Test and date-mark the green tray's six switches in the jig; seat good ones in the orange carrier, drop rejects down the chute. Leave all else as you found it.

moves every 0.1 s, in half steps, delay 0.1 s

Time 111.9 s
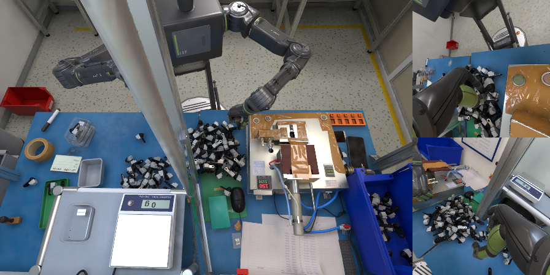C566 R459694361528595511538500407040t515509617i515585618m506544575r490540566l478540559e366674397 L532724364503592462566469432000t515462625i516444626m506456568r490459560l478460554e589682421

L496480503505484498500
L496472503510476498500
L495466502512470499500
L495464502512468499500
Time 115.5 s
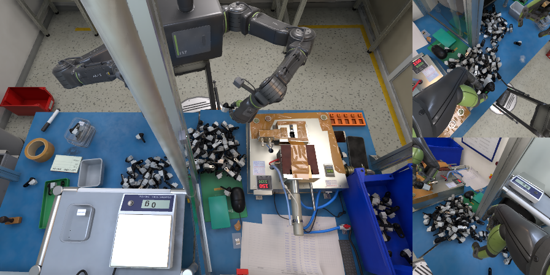C566 R459693361528595511538500408040t515509617i515585618m506544575r490540566l478540559e366674397 L522697370471569566536444575000t516461625i516444626m506456568r490458560l479460555e585662420

L498496508516468499500
L497496507516466499500t500496498i501506498
L497496507516466499500
L498496508516468499500
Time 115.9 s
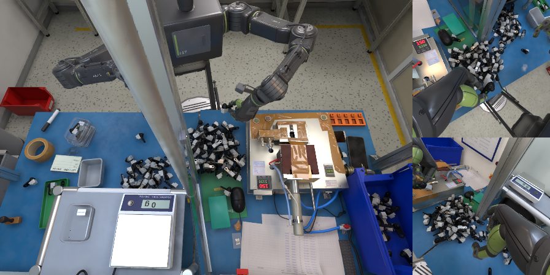C566 R459694361528595511538500408040t515509617i515585618m506544575r490540566l478540559e366674397 L520696371453561564513433573000t515462625i516444626m506456568r490458560l479460555e587661422

L498496508516468499500
L497496507516468499500e505488512
L497496507516468499500
L498496508516466499500
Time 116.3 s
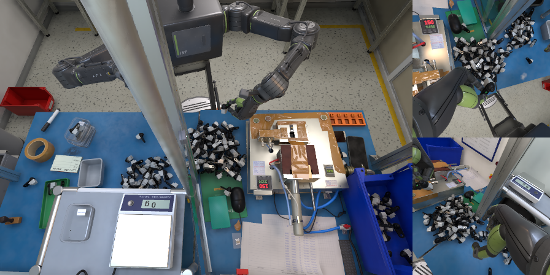C566 R459694361528595511538500407040t515509617i515585618m506544575r490540566l478540559e366674397 L519695371440554559498425566000t515462624i516444626m506456568r490458560l479460555e589660424

L498496508516468499500
L497498510516468499500
L496496509516468499500
L497496507518468500500
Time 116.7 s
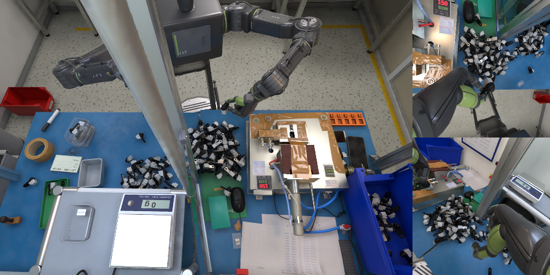C566 R459694361528595511538500407040t515509617i515585618m506544575r490540566l478540559e366674397 L518694373426548547480417552000t515462624i516444626m506456568r490458560l479460555e591658428

L496496509518468500500
L497496510519466498500e504486511
R505498503 L497496510517466497500e503482512
R525494508499502497500 L496496509516468499500
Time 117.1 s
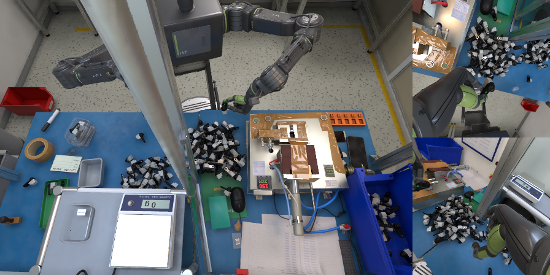C566 R459693361528595511538500408040t515509617i515585618m506544575r490540566l478540559e366674397 L516694373417543536469412536000t515462624i516444626m506456568r490458560l479460555e592656429

R548490515500502496500 L496496509518468500500
R574486521501502494500 L498496508518468500500
R593484523499502493500 L497496510516468499500
R603484526500504491500e581478444 L497496510516468499500
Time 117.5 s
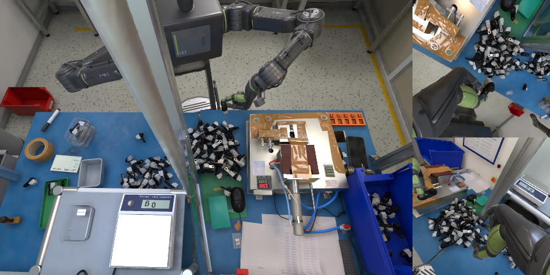C566 R471692364531594511537499407040t515509617i515585618m506544575r490540566l478540559e377672387 L515693374410541517461409512000t515462624i516444626m506456568r490458560l479460555e593653433

R605482527500504491500 L496496509516470499500
R600482527498502490500 L496494509513474500500
R596482527498502490500 L496494509511480501500
R583484522500502491500 L497498505507486499500
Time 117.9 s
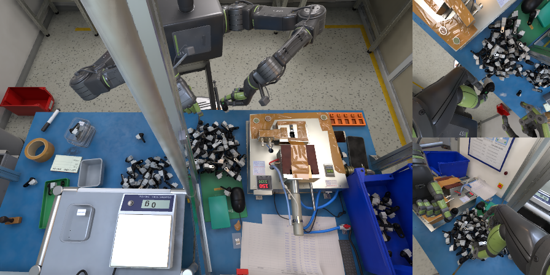C566 R492689368537593510535496406040t515509617i515585618m506544575r490540566l478540559e392668379 L514693375409540504459409495000t515462624i516444626m506456568r490458560l479460555e593652434

R569488518501502494500 L496498503505490498500
R548492512500502496500
R531492510e531488495
R513494506499500497500 L496498503500500500500
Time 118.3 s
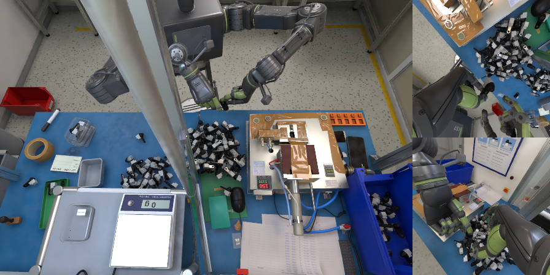C566 R508686371541591509533495406040t515509617i515585618m506544575r490540566l478540559e407666374 L514693375409541498460409488000t515462624i516444626m506456568r490458560l479460555e593651435

R503496504
hold
hold
L499498502
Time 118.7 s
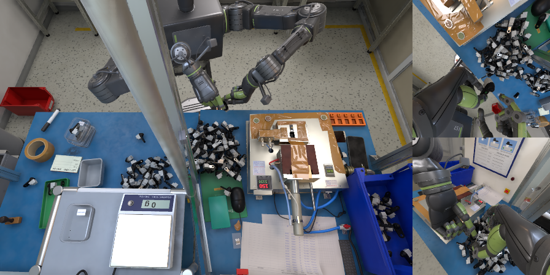C566 R510686372542590509533494406040t515509617i515585618m506544575r490540566l478540559e409664374 L514693375409541498460409488000t515462624i516444626m506456568r490458560l479460555e593651435

hold
R496498503
R495500502 L496498503
hold
hold
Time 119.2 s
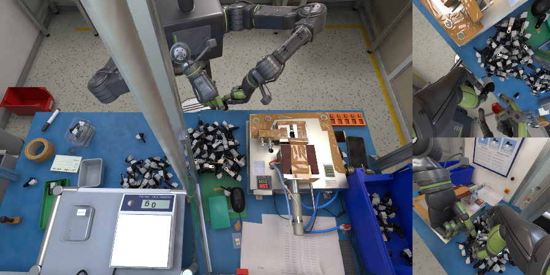C566 R509686372542590509533494406040t515509617i515585618m506544575r490540566l478540559e408665374 L514693375409541498460409488000t515462624i516444626m506456568r490458560l479460555e593651435

hold
hold
B502506500
B506517500
B511529500
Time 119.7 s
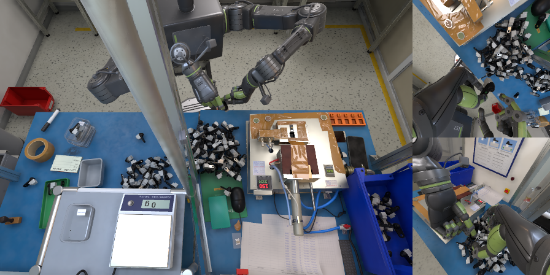C566 R509686372542590509533494406040t515509617i515585618m506544575r490540566l478540559e409665374 L514692375409541498459409488000t515462624i516444626m506456568r490458560l479460555e594651434

B514539500
B517547500
B519552500
B520555500
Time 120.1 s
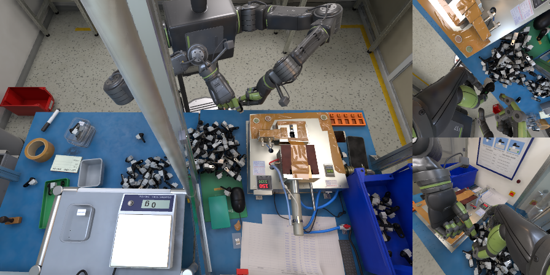C566 R527686370542590509533494406040t515509617i515585618m506544575r490540566l478540559e427665372 L531693373409541498460409488000t515462624i516444626m506456568r490458560l479460555e611651433

B520555500
B519552500
B517547501
B514539500
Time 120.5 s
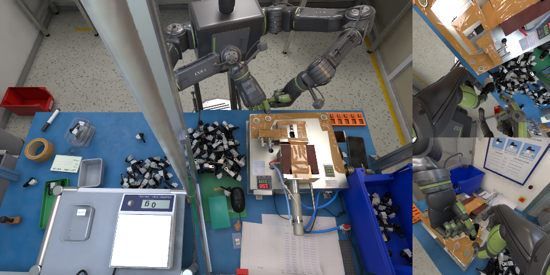C566 R552686367542591509533494406040t515509617i515585618m506544575r490540566l478540559e451665369 L557693370409541498460409488000t515462624i516444626m506456568r490458560l479460555e636651430

B511529500
B507519500
R488496501 B503508500
hold
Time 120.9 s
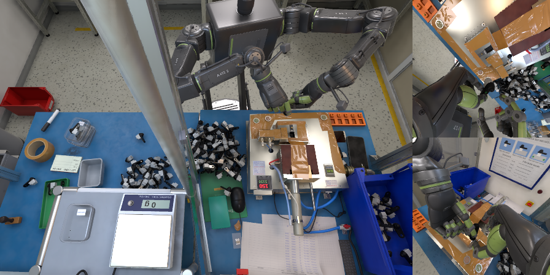C566 R568686365541591509533494406040t515509617i515585618m506544575r490540566l478540559e465665367 L572693369409541498460409488000t515462624i516444626m506456568r490458560l479460555e650651428

hold
hold
hold
hold
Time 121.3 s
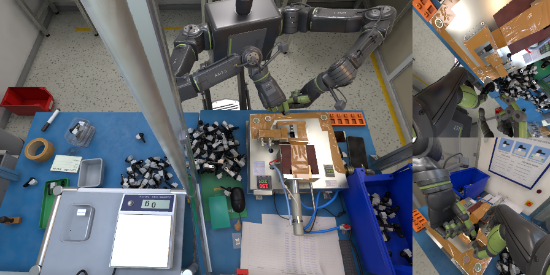C566 R566686365542590509533494406040t515509617i515585618m506544575r490540566l478540559e466665367 L570692369409541498459409488000t515462624i516444626m506456568r490458560l479460555e651651428

hold
hold
hold
R502506501503498504500
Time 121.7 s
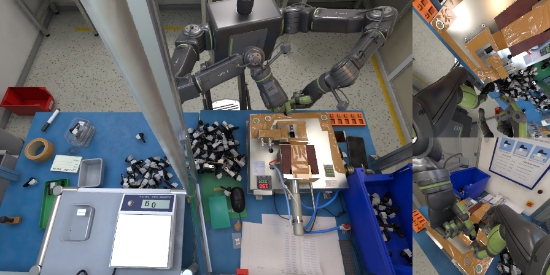C566 R567686365542590509533494406040t515509617i515585618m506544575r490540566l478540559e466665367 L572693369409541498460409488000t515462624i516444626m506456568r490458560l479460555e651651428

R509514500505494507500
R514520498506492510500
R514522498506492510500
R513524502505494507500
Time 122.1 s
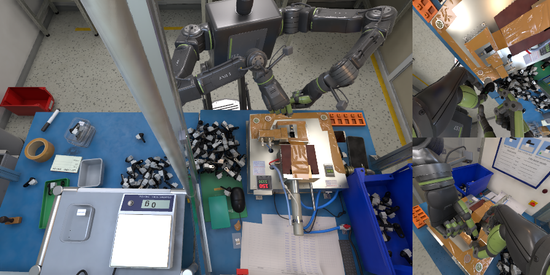C566 R569689365537592514536499407040t515509617i515585618m506544575r490540566l478540559e469665366 L571693369409541498460409488000t515462624i516444626m506456568r490458560l479460555e651651428

R509524504
R506520505502498501500
R504514506
R502506505 L499498502
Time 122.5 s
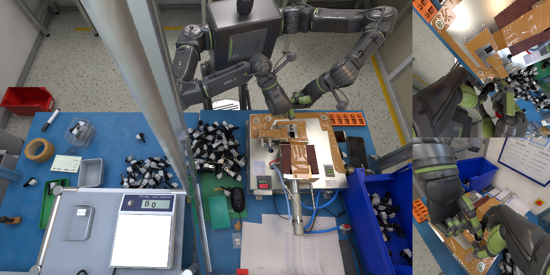C566 R571695365533593518539503408040t515509617i515585618m506544575r490540566l478540559e471668366 L571693369409541498460409488000t515462624i516444626m506456568r490458560l479460555e651651428

hold
hold
R497498501
Rt500502496i500495492
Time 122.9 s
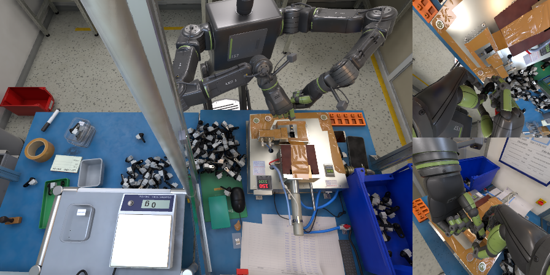C566 R572696366533593518540503408040t515509617i515585618m506544575r490540566l478540559e472668365 L572693369409541498460409488000t515462624i516444626m506456568r490458560l479460555e651651428

Rt500505492
Ri500496493
Rt501505494i500501502
Rt500500501i500498500
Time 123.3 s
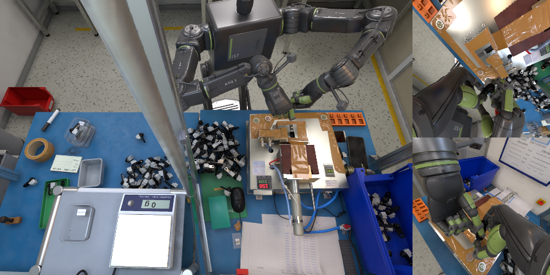C566 R572696366533593518540503408034t515513610i515581610m506544575r490540566l478540559e472668365 L572693369409541498460409488000t515462624i516445626m506456568r490458560l479460555e651651428

Rt500502502i501494499m500500498r500500498l501500499
Rt500502503i501493497m500500497r500500497l501500497
Rt500504501m500500497
Rm500500497r500500497
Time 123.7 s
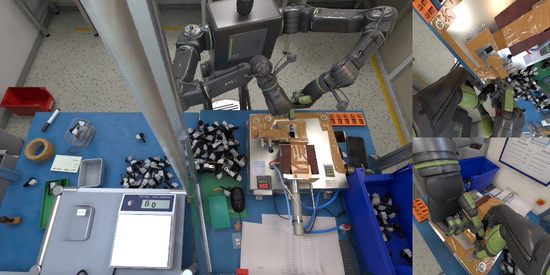C566 R572696366533593518540503408033t515513611i515580610m506544573r490540565l479540558e472668365 L572693369409541498460409488000t514462624i516445626m506456568r490458560l479460555e651651428

Rm500500497r500500497l500500498
Rm500500497l500500498
Rm500500497r500500497l500500498 Lt501497500i501504499
Rm500500497r500500497l500501498 Lt500499500i500501500
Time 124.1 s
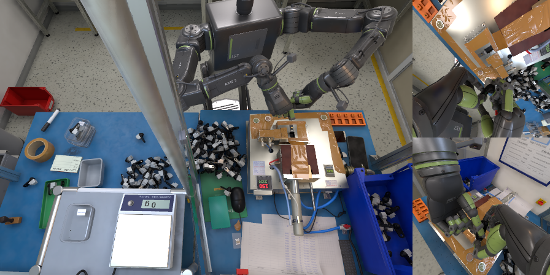C566 R572696366533593518540503408033t515513612i516579610m506544569r490540561l479540555e472668365 L572693369409541498460409488000t514462624i516445626m506456568r490458560l479460555e651651428

Lt500501500i500499500
Rt501505499m500500497r500501498l500501498 Lt500503500i499497500
Lt500505500i499495500
Lt501506500i499494499m500500502r500500502l500500502
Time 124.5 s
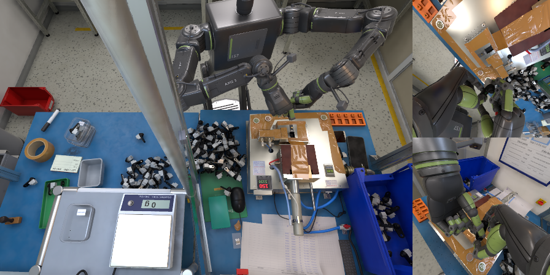C566 R572696366533593518540503408033t515513611i516579610m506544566r490540559l479541553e472668365 L572693369409541498460409488000t514464624i516443626m506456568r490458560l479460555e651651428

Rm500501499r499501499 Lt501503500i500496500r500502503l500501502
Li500498500m500499503r500502503l500501504
Lm500500502r500501503
Lm500500502
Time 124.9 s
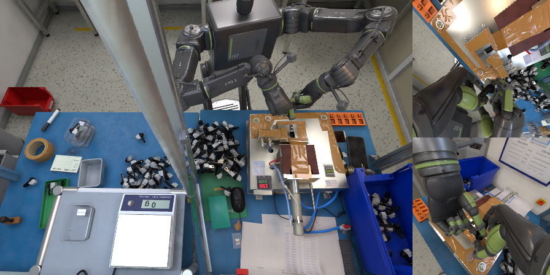C566 R572696366533593518540503408033t515513611i516579610m506545564r490541557l478541552e472668365 L572693369409541498460409488006t515468625i516438626m506456570r490460563l479461557e651651428

L501496503m500500502
L514490503m500500502r500500501
L534482503m500500502
L551478505498502499500
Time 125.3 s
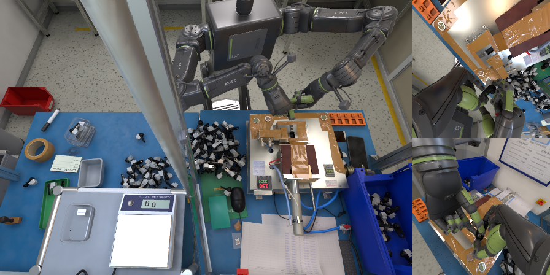C566 R572696366533593518540503408033t515513611i516579610m506545564r490541557l478541552e472668365 L575691369409541498460409488006t515468625i516438626m506456573r490460565l479461559e652651430

R501500503499502502500 L561480507494504499500m500501501
R507506499497506505500 L557494510484510497500
R516512494497512510500 L549508513474516494500
R524518487497518516500 L540518513470520492500
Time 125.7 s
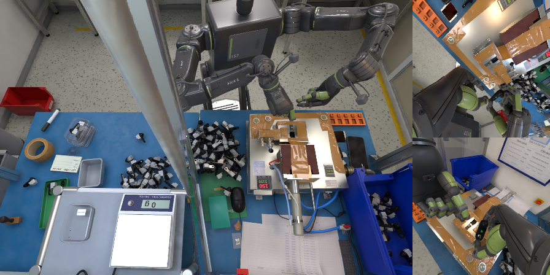C566 R573697365530594515535504406033t515513611i516579610m506545564r490541557l478541552e476667365 L588690370410543500457410501006t515468625i516438626m506457574r490460566l479461559e658655438

R532524484496522522500 L537522511470520492500
R535528484497526525500 L534522512470518492500e519518538
R535528484495526524500 L533522514470518492500
R535530484493524523500 L531520513470520492500
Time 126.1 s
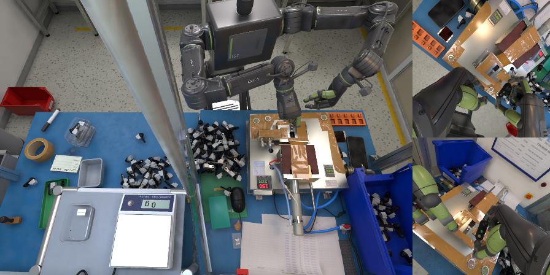C566 R581704360515599509517506402033t515513611i516579610m506545564r490541557l478541552e493663366 L597695373412547503455415528006t515468625i516438626m506457574r490460566l479461559e663660447

R532534484494524522500 L531520513470520492500
R524538487496520518500 L532520511470518494500
R518544491497516514500e555510516 L532522511470518494500
R509540495498508508500e533510509 L531522513470520492500
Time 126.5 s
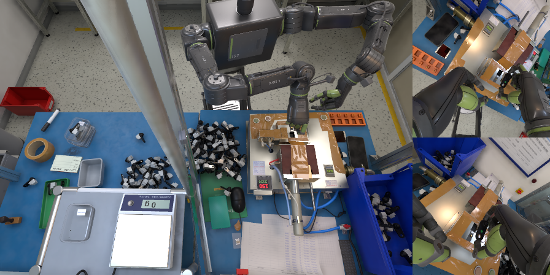C566 R586711357502600505502504400033t515513611i516579610m506545564r490541557l478541552e506664369 L603700375414551504457425550006t515468625i516438626m506457574r490460566l479461559e666664454

R501530498498504504500 L533520514470520492500
R497514501 L533520514470518492500
L533522514470518492500
L533522514470518492500
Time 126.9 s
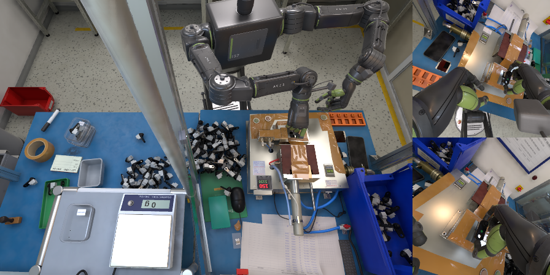C566 R587717356500600504499504400033t515513611i516579610m506545564r490541557l478541552e510666370 L612705377418557504463441571006t515468625i516438626m506457574r490460566l479461559e668671464

L534520512470518492500
R497498501 L534520512470520492500
L533520514470520494500
L531520513470518494500
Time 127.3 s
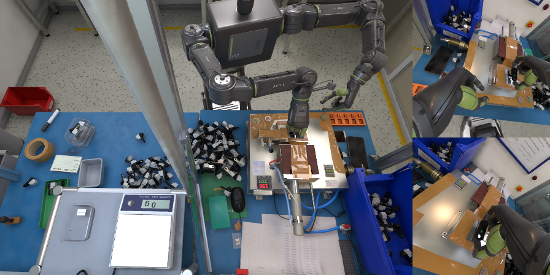C566 R587717357500600504499504400033t515513611i516579610m506545564r490541557l478541552e510666370 L620710379421561503472460587006t515468625i516438626m506457574r490460566l479461559e668676473

L530520512472518493500
L525518512477516493500
L520514510480512495500
L514508507486508497500
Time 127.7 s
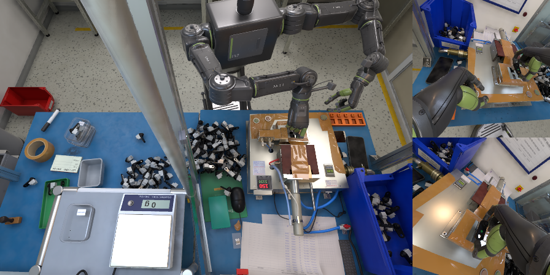C566 R587717357500600504499504400033t515513611i516579610m506545564r490541557l478541552e510666370 L626715382424564500482479596006t515468625i516438626m506457574r490460566l479461559e668679480

L509504504492506498500
L503502504496504498500
hold
hold
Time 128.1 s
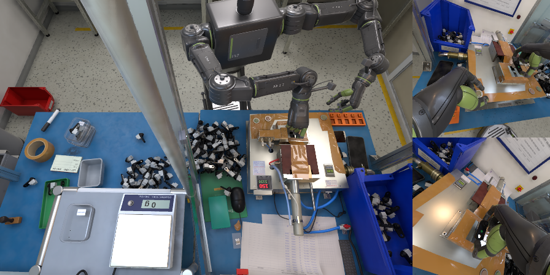C566 R587717356500600504499504400033t515513611i516579610m506545564r490541557l478541552e510666370 L628717382424565500486485598006t515468625i516438626m506457574r490460566l479461559e667679482

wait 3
L495496502
hold
L496496500
hold
hold
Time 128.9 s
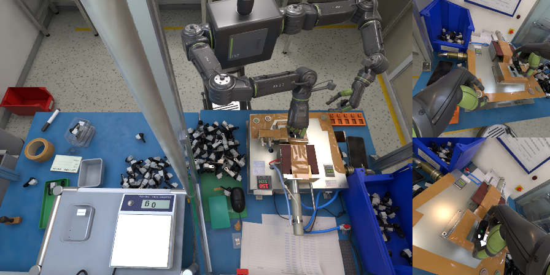C566 R587717356500600504499504400033t515513611i516579610m506545564r490541557l478541552e510666370 L628716382424565500486485598006t515468625i516438626m506457574r490460566l479461559e667679482

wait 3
R492498498502498496500
R488498497503498493500
R489500495505498494500
R490500497504498495500
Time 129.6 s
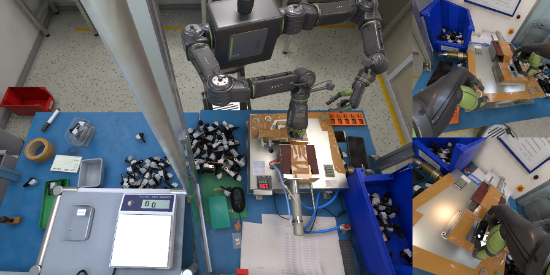C566 R586717356502600505500505400033t515513611i516579610m506545564r490541557l478541552e507666369 L628716382424565500486485598006t515468625i516438626m506457574r490460566l479461559e667679482

hold
R497498501
hold
hold
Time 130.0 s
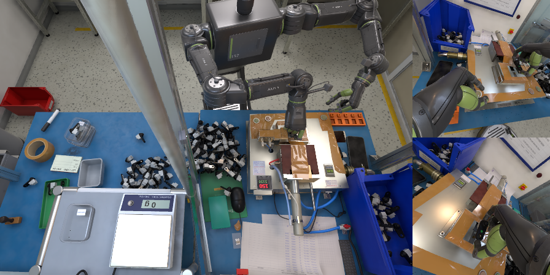C566 R585717355504600507501507400033t515513611i516579610m506545564r490541557l478541552e506667368 L628716382424565500486485598006t515468625i516438626m506457574r490460566l479461559e667679482

hold
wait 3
R496506505497502501500
R495516506
R497516505
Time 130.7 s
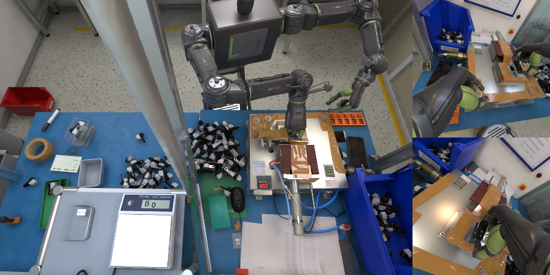C566 R585718355504600506500506400033t515513611i516579610m506545564r490541557l478541552e506667368 L628716382424565500486485598006t515468625i516438626m506457574r490460566l479461559e667679482

R499512502
R498508499
R497506496
R496506498
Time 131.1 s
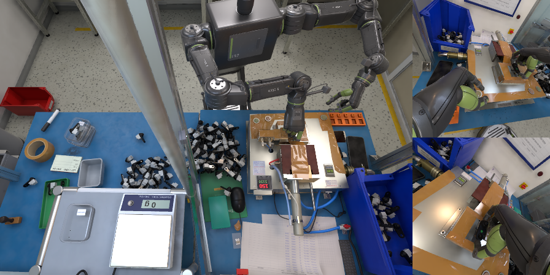C566 R585721356504600506500506400033t515513611i516579610m506545564r490541557l478541552e506669368 L628716382424565500486485598006t515468625i516438626m506457574r490460566l479461559e667679482

R496508500
R497506501
R497502501
hold
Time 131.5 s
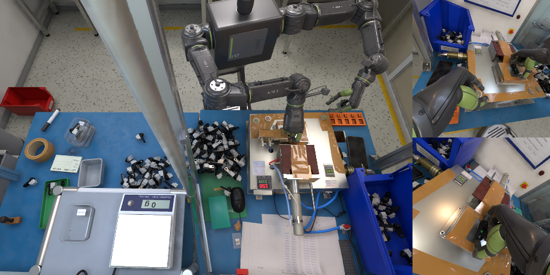C566 R585723355504600506500506400033t515513611i515579610m506545564r490541557l478541552e506670368 L628716382424565500486485598006t515468625i516438626m506457574r490460566l479461559e667679482

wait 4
Rt500502500i500498500
Rt499500500i500500501
Rt500498503i500502504
Rt500496506i500504506
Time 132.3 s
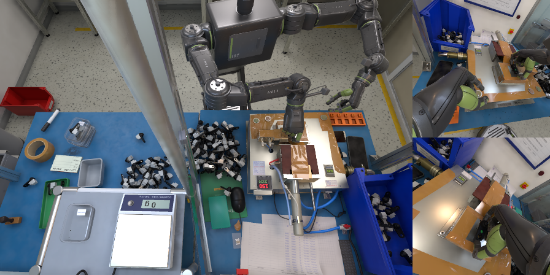C566 R585723355504600505500505400035t515512611i515580611m506545564r490541557l478541552e506670368 L628716382424565500486485598006t515468625i516438626m506457574r490460566l479461559e667679482

Rt500497506
Rt499499504
Ri500505503
Ri499505502
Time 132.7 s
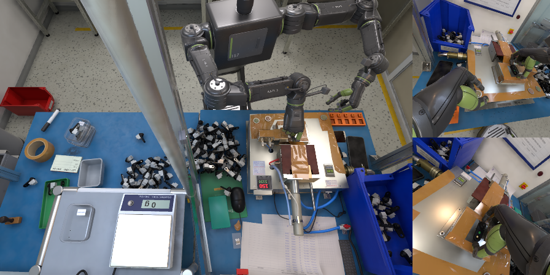C566 R585722355504600505500505400037t515510617i516580615m506545564r490541557l478541552e506670368 L628716382424565499486485598006t515468625i516438626m506457574r490460566l479461559e667679482

Ri499506502
R496504503t499498500i499507502
R496500503t500498500i500508502
R497494501t501499499
R494484504499500502500t501501499i499507501
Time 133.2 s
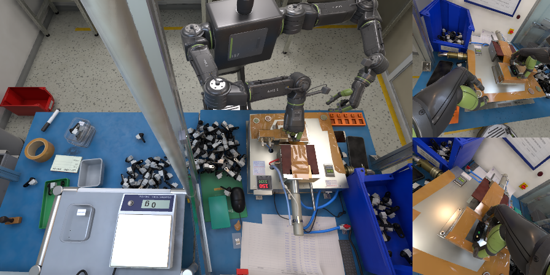C566 R585722355504600505500505400040t514509618i515584617m506545564r490541557l478541552e506669368 L628716382424565500486485598006t515468625i516438626m506457574r490460566l479461559e668679482

R488470510
R473466524496500500500i500499500m500499504r500499502l500500502
R447476545488502501500t500499500i500497500m500500506r501497503l500500503e473476496
R427486563484502501500m500500506r500499506l500499503e464470496
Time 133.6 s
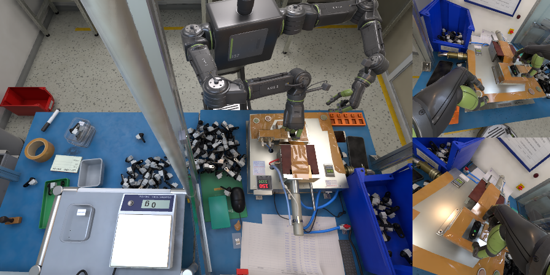C566 R583717357503600504500504400041t515510617i515588618m506545565r490541558l478541552e504667368 L628717382424565500486485598006t515468625i516438626m506457574r490460566l479461559e667679482

R420490568484502501500i500498500m500500506l500499502e467448504
R418492567484502501500r500500503l500500502e475428515
R421492566485502504500m500499503r500500502l500500502e485422522
R428494561487502505500r500500502e495434524
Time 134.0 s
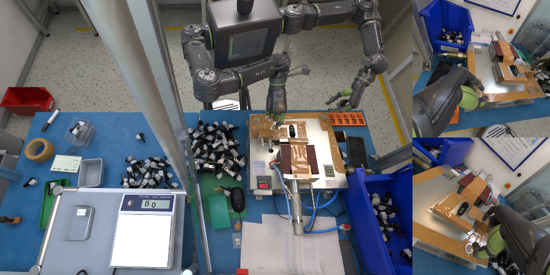C566 R567715371502600491499491400040t515509617i515585618m506544573r490540563l478540556e497656369 L628716382424565500486485598006t515468625i516438626m506457574r490460566l479461559e667679482

R442496552488502503500l500500502e505440527
R455496538492502503500r500501502e507450526
R465496527495500502500l501500501e506470519
R479498516497500501500l501499501
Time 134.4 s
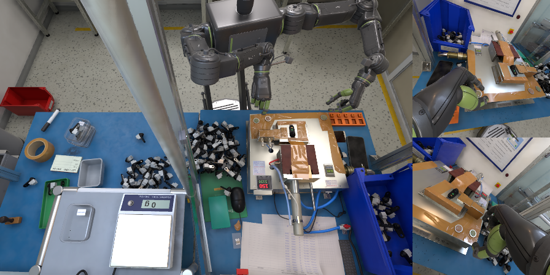C566 R554714381500598481497481402040t515509617i515585618m506543574r490540565l478540558e496643374 L628716382424565500486485598006t515468625i516438626m506457574r490460566l479461559e668679482

R489498508
R496498503
hold
hold
